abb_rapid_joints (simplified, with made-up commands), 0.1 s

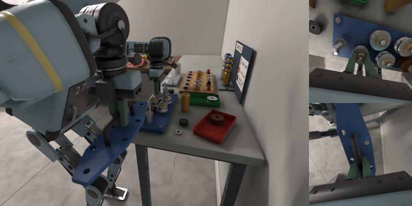R joints 123 60 -73 128 104 -104 -19, 391 -252 170, 0 2 -100, 100 -1 0, 12. L joints 110 49 -79 135 -92 97 -95, 363 180 71, 0 0 -100, -1 -100 0, 24. Torso joints 365. Base. Camera 569 -535 374, -27 85 -45, 96 28 -4
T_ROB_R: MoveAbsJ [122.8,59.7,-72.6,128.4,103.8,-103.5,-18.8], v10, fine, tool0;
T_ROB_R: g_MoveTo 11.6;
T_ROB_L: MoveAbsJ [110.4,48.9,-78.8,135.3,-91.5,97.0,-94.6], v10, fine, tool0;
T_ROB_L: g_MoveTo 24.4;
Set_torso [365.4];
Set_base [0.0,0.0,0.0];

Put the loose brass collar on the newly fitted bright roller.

T_ROB_R: MoveAbsJ [123.3,59.5,-72.3,128.2,104.4,-103.9,-18.7], v30, fine, tool0;
T_ROB_R: g_MoveTo 0.0;
T_ROB_L: MoveAbsJ [110.0,49.0,-79.0,135.5,-92.2,96.7,-94.6], v30, fine, tool0;
T_ROB_L: g_MoveTo 14.1;
Set_base [-0.1,-0.1,0.0];
